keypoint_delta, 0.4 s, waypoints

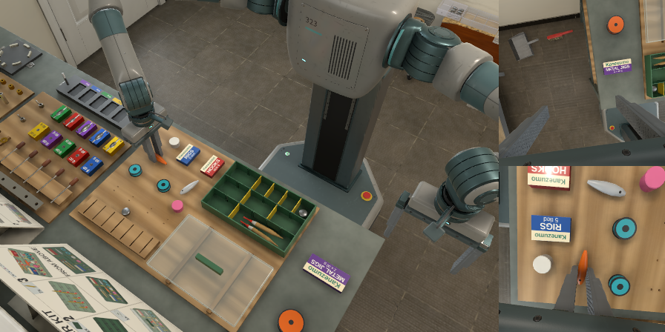R -297 1029 765, 0 100 0, -61 0 -79, 16. L 333 794 355, 0 100 0, -82 0 57, 128. Base. Camera 1053, -1 82 57, 100 1 0

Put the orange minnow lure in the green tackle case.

R510460490497500497503500503 L501500500500501500500501499 B500500500
